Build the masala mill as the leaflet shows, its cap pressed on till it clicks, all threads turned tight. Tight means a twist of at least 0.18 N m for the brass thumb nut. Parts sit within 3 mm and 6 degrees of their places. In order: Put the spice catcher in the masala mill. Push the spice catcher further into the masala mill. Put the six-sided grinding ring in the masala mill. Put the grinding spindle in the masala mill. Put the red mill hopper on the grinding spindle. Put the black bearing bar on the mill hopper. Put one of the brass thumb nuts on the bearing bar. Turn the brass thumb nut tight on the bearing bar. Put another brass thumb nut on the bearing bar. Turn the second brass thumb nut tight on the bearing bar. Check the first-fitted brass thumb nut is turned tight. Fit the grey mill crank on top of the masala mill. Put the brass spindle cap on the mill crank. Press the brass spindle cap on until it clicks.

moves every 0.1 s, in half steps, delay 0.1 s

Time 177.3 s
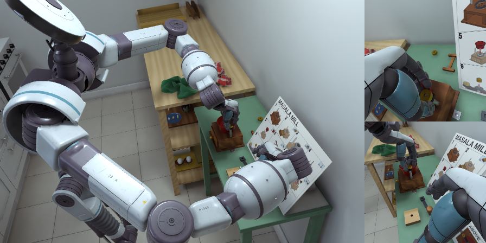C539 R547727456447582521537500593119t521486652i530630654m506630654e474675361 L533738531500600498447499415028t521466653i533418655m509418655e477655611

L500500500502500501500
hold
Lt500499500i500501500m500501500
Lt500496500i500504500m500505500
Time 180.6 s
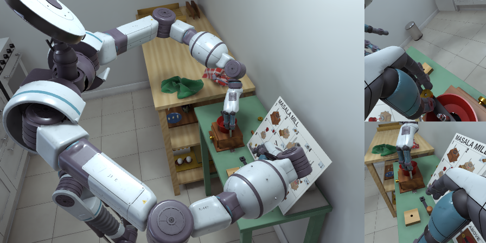C539 R547727456447582521537500593119t521486652i530630654m506630654e474675361 L534737532500600499526501597016t526461653i534424655m509425654e465646625

L497498497502574501500
L496498501502542501500t495474491i498514495m500507497
hold
hold
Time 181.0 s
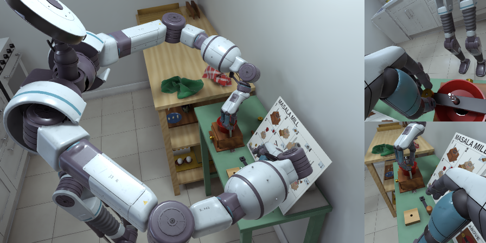C539 R548727456447582521537500593119t521486652i530630654m506630654e474675361 L534738531500600498570501572015t526461653i534423655m509428653e475649615

hold
L493498502502516501500t494474490e512492487
L493498502502532501500
L496498501502538501500
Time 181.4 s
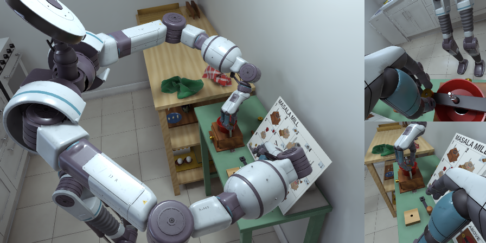C539 R547727456447582521537500593119t521486652i530630654m506630654e474675361 L534738531500600498573501569015t525461653i534423655m508427653e477648614

L496498501502536501500
L495498503502524501500t493475490m500506497
L495498503502512501500
hold
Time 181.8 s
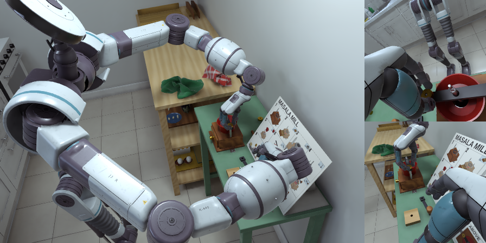C539 R547727456447582521537500593119t521486652i530630654m506630654e474675361 L534738531499600498586501551015t525461653i534423654m508427654e480648609

hold
Lt496481494i498509497m500506498
L496496499t498493498i499503499m500502499
L496490499t500501500i500499500m500499500
L498482499
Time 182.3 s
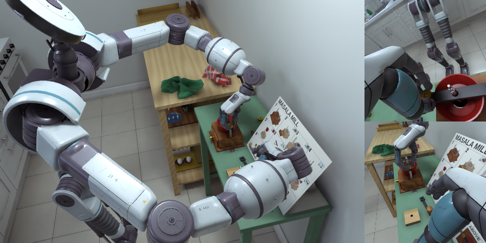C539 R547727456447582521537500593119t521486652i530630654m506630654e474675361 L533737531499600499587501550017t525462653i534424654m508426654e480648609

L500470500t499500500i500499500m500499500e499480502
L500466500i500499500m500499500
L499478502t499504500i500495500m500494500
Lt498505500i500493500m501492500
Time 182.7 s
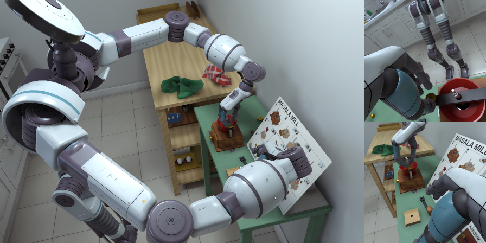C539 R547727456447582521537500593119t521486652i530630654m506630654e474675361 L533732531499600499587501550020t524463653i534423654m508424654e480645609

hold
Lt498502500
L500498500
hold
